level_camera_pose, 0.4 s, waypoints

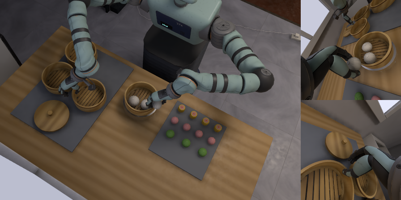R -274 1027 529, 0 100 0, -97 0 -26, 28, tips 13 19 104, 18 59 105, 4 60 105. L 95 978 469, 0 100 -1, 98 0 20, 36, tips 13 -15 105, 18 -63 105, 4 -63 105. Base. Camera 1916, 6 89 44, 100 -7 0
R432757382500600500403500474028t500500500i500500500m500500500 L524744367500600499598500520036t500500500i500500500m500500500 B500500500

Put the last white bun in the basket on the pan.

R432757382500600500403501474028 L513746386500600500600500493020t501488498i500508498m500504499
